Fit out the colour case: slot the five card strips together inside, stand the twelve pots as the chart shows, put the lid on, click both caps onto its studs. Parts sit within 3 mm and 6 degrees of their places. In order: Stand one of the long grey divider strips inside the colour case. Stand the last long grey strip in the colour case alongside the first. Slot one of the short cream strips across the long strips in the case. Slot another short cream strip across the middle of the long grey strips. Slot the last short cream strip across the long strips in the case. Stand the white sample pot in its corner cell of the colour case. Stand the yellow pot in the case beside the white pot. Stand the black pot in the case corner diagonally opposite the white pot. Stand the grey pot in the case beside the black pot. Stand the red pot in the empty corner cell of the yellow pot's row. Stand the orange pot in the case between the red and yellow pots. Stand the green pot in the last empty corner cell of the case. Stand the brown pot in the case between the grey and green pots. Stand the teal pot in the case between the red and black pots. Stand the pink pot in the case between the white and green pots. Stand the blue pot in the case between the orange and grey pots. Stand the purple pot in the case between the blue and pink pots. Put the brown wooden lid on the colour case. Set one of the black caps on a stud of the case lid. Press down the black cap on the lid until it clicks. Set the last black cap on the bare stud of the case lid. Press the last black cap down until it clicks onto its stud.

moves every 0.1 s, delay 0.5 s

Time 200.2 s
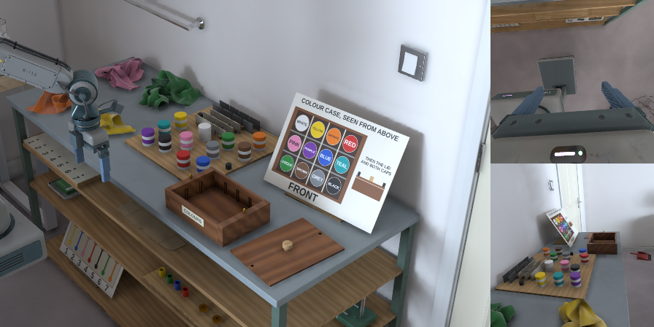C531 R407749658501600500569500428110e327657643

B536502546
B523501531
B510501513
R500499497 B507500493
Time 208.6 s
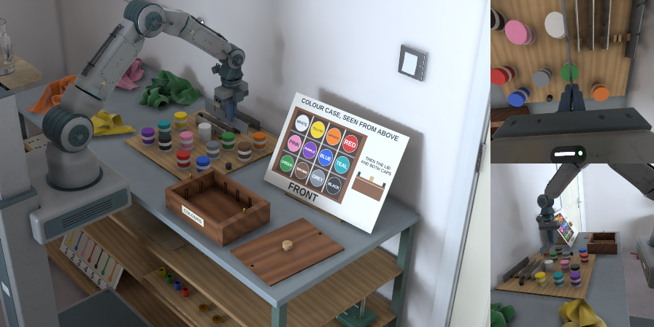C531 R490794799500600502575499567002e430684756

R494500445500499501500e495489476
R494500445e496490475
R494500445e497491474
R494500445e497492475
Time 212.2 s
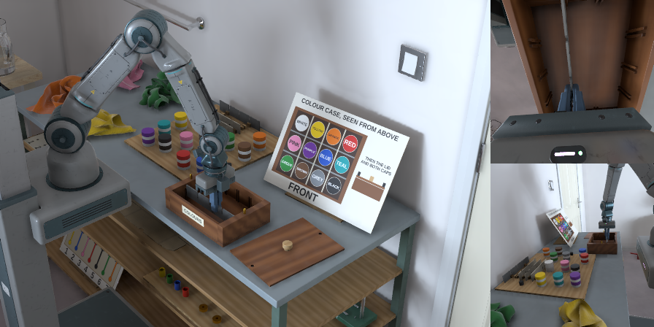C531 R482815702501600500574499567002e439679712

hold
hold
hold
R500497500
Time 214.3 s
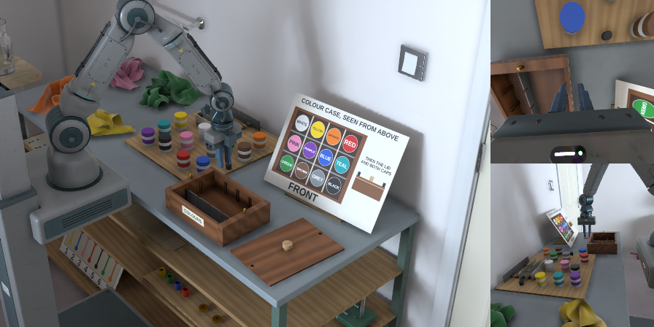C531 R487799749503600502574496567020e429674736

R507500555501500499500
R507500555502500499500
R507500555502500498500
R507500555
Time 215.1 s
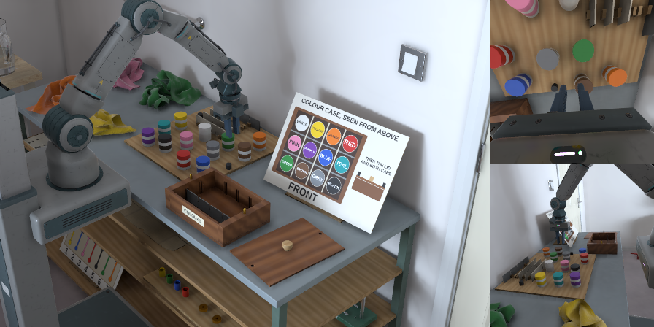C531 R493799795506600506574492566020e430686759

R507500555
R507503555501500499500
R508505552
R506510539501500499500
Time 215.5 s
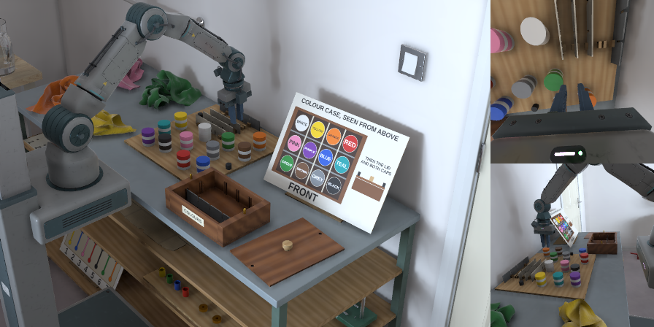C531 R496799819508599507574490566020e431696770

R503513525
R501509512
hold
hold
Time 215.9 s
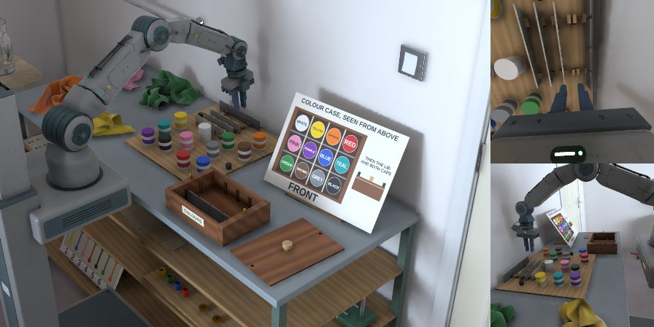C531 R498800842509599508574488566020e433714782

hold
hold
R502507500
R502515501501500500500
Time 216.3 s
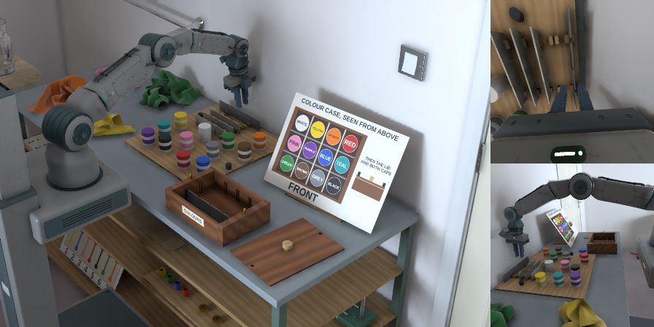C531 R499804851509599508574488566020e435723785

R503521502
R502521502
R502518501
R501513501
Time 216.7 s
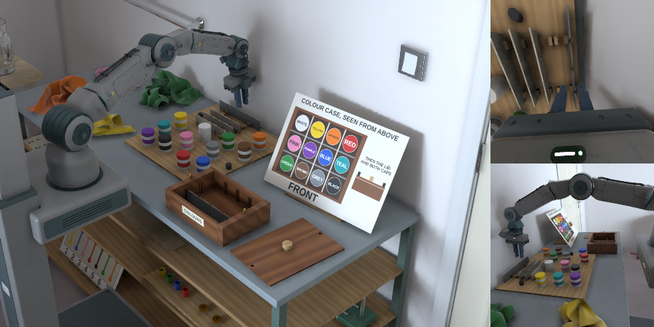C531 R499804852510599509574487566020e435723785

R501507501
hold
hold
R500499499500500500480
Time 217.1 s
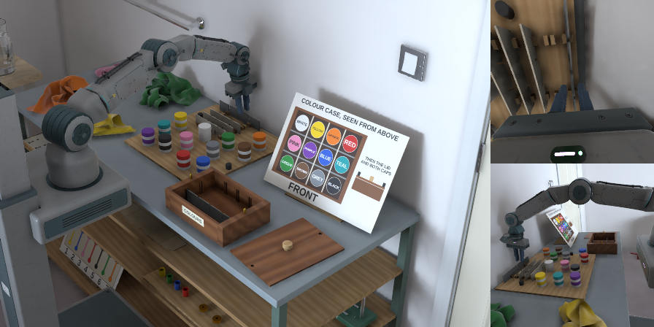C531 R500811852509599509574487566020e436728786

hold
hold
hold
hold
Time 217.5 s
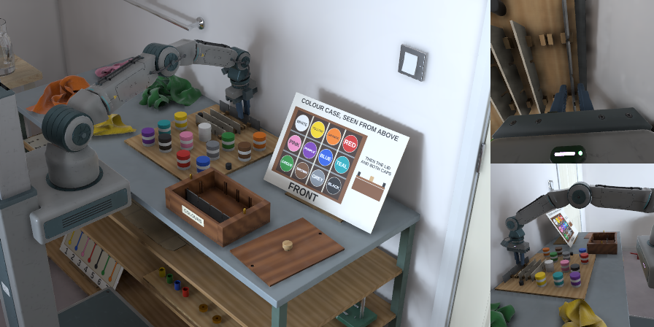C531 R501815853509599509574487566020e437731786

hold
R499494500
R499487499
R497474498
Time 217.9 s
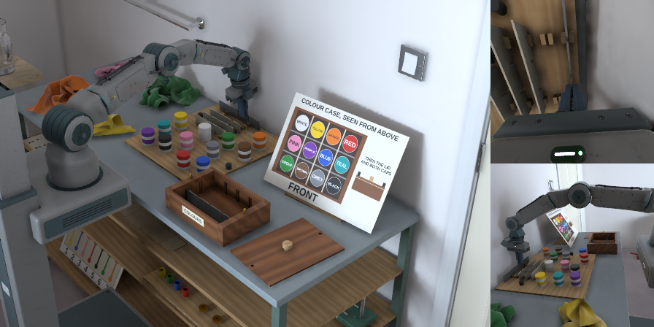C531 R501815852509599509574487566002e437731786

R496464495
R495459488
R494457478
R494465463
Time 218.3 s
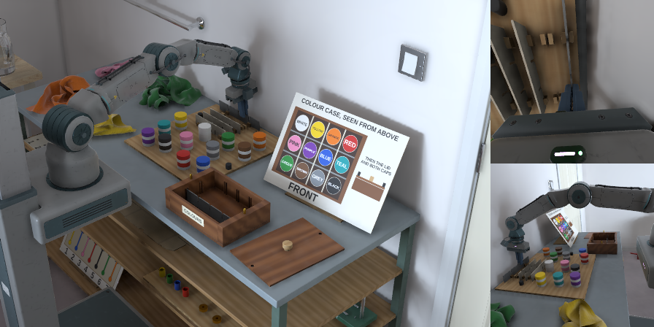C531 R501814852509599509574487566002e437730786

R495479451499500501500e490453476
R497492445499500502500e493461475
R497498444499500503500
R497500443
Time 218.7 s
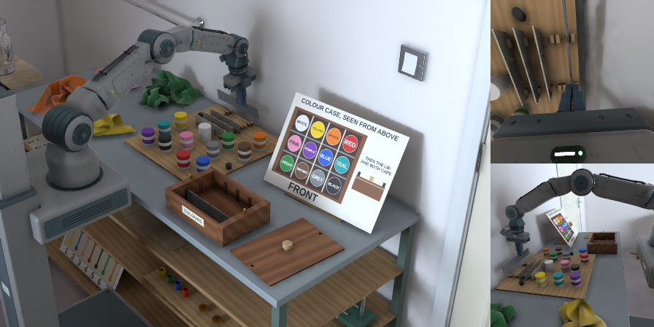C531 R499797847510599510574486566002e433713782

R497500443499500502500
R497500443499500502500
R497500444499500502500
R497500444499499502500
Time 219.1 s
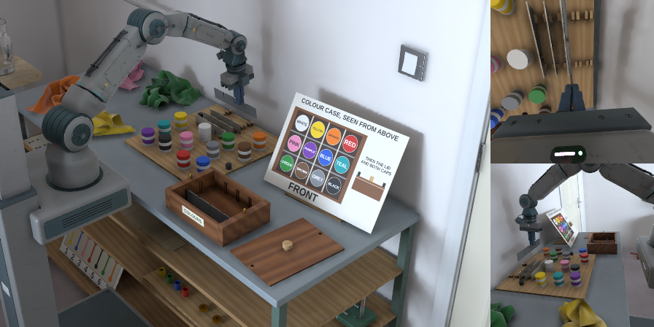C531 R497791825508599509574488566002e430695771

R497500444499499502500
R497500443499500502500
R497500443
R497500444499500502500
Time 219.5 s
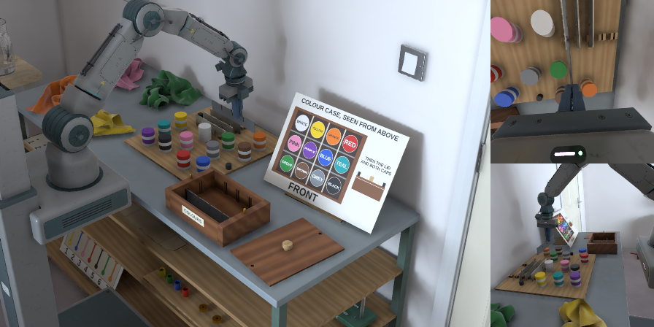C531 R496792801505600508574491566002e430685758

R497500444e498490478
R497500444499500502500
R497499444499500502500
R497500443
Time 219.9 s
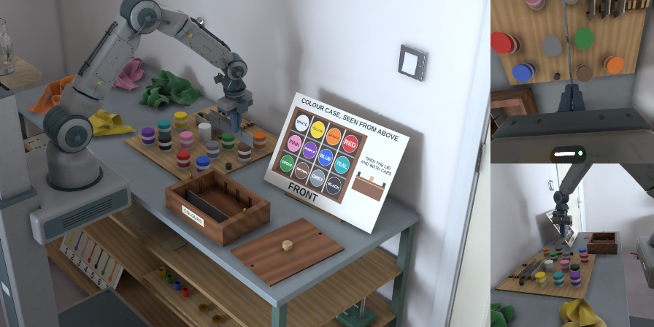C531 R495792777503600507574493567002e429678746

R497500444499500502500
R497500444
R497500444499499502500
R497501444
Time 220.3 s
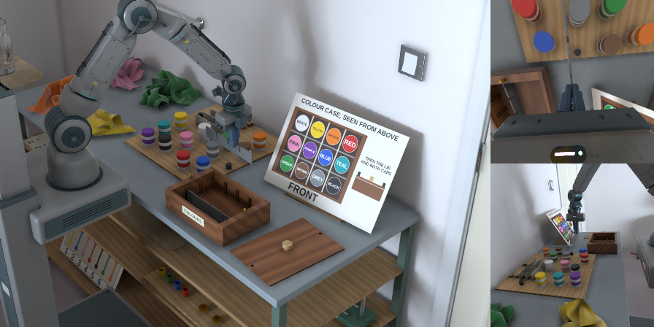C531 R494792753501600506574496567002e429674736

R497504448499500501500
R498510461
R499514477
R500510490
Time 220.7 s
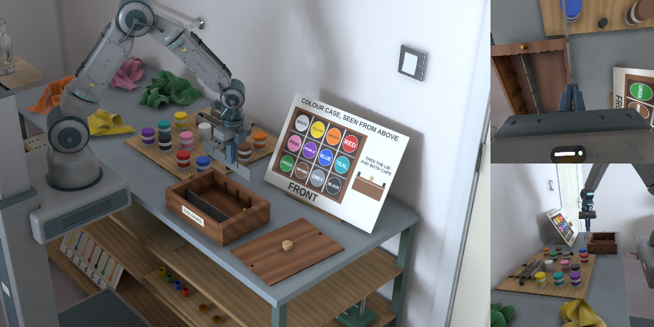C531 R493792729498600505574498567002e430672725

hold
hold
hold
hold
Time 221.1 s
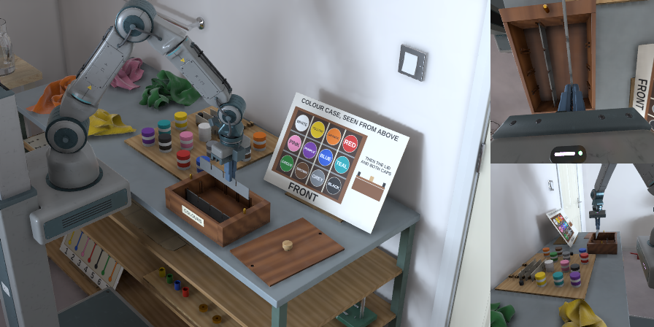C531 R492795712497600504574499567002e432674718

R500507501
R500513501500500501500
R501512499
R502507498
R501506499
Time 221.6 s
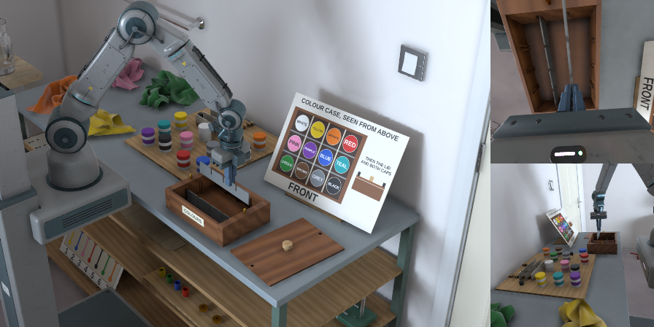C531 R492796712497600504574499567002e433674717

R500508500
R499510500498500498500
R499512501497500497500
R499515501
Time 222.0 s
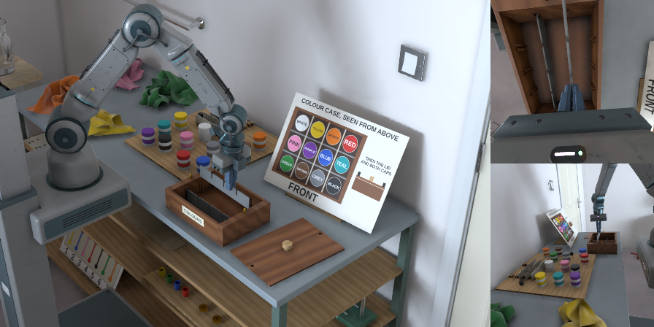C531 R492800711496600504574500567002e435676717

R499518501498500499500
R500519500e511509506
R500518500e511510504
R500514500
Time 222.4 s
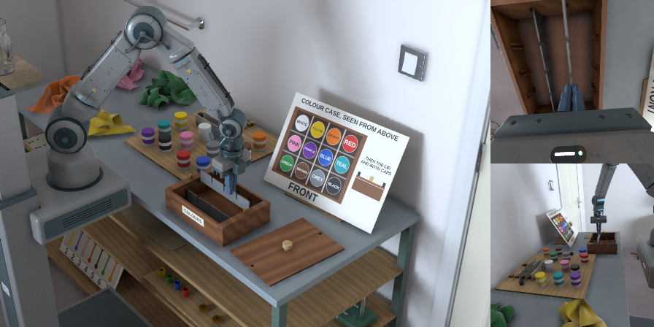C531 R492804711498600502574500567002e437677718

R500509500
hold
R500502500
hold
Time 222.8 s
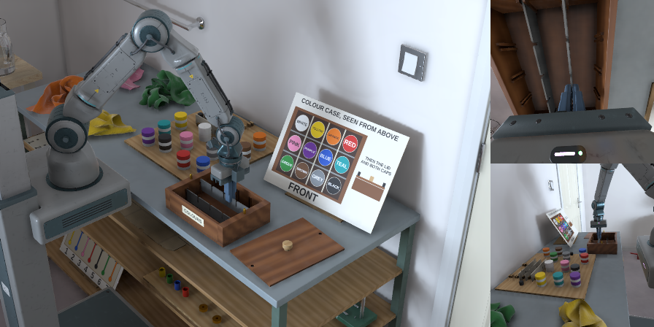C531 R492813712500600500574500567002e442682720

hold
R500500500500500500500
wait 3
R500500500500500500518
hold
hold
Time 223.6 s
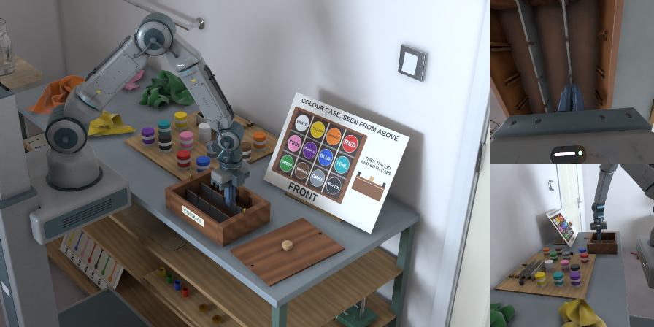C531 R492814712500600500574500567002e443683720

hold
R500495500
R500484500
R499472504
R497465514
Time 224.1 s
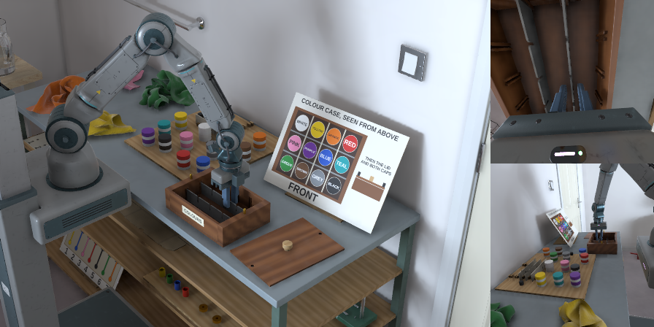C531 R492815712500600500574500567020e443683720

R495468528
R493480542
R492492550
R492499554500500500500
